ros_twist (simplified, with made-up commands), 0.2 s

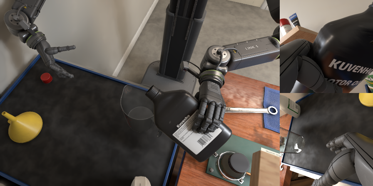R 579 -273 129, -36 89 -26, 79 14 -60, 81, tips 13 -10 103, 18 89 104, 3 90 105, -11 90 102, -24 88 86. L 675 169 192, 82 -8 -57, -57 -20 -80, 51, tips 12 -1 105, 17 -65 105, 3 -65 105, -11 -65 102, -23 -66 91. Camera 875 108 642, -45 -19 -87, -37 93 -1

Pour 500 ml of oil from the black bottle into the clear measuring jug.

right_twist: {linear: {x: 0.000, y: 0.000, z: 0.000}, angular: {x: 0.00, y: 0.00, z: 0.00}}
right_gripper: {position: 0.081}
right_thumb: {thumb_x: 0.000, thumb_y: 0.000, thumb_z: 0.000}
right_index: {index_x: 0.000, index_y: 0.000, index_z: 0.000}
right_middle: {middle_x: 0.000, middle_y: 0.000, middle_z: 0.000}
right_ring: {ring_x: 0.000, ring_y: 0.000, ring_z: 0.000}
right_little: {little_x: 0.000, little_y: 0.000, little_z: 0.000}
left_twist: {linear: {x: 0.006, y: 0.012, z: 0.013}, angular: {x: 0.38, y: -0.10, z: 0.00}}
left_gripper: {position: 0.036}
left_thumb: {thumb_x: 0.002, thumb_y: -0.019, thumb_z: -0.011}
left_index: {index_x: 0.000, index_y: 0.013, index_z: -0.006}
left_middle: {middle_x: -0.002, middle_y: 0.016, middle_z: -0.004}
left_ring: {ring_x: 0.000, ring_y: 0.000, ring_z: 0.000}
left_little: {little_x: -0.004, little_y: 0.005, little_z: -0.002}
